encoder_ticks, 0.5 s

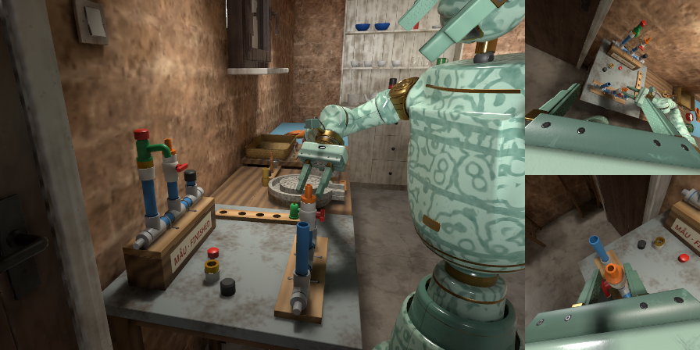R joints 65 40 -61 134 70 -87 -115, 463 -50 970, 52 51 -69, 69 -72 -1, 40. L joints 115 61 -48 110 -109 117 9, 435 237 1285, 48 -48 -73, -32 -87 36, 110. Torso joints 277. Base. Camera 729 627 1242, -21 -93 -31, -98 22 -1
2785,2507,1349,3572,2843,1054,734,40,3360,2739,1498,3304,807,3377,2150,110,277,0,0,2048

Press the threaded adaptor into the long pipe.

2831,2520,1365,3595,2900,1023,775,58,3360,2739,1498,3304,807,3377,2150,110,277,0,0,2048
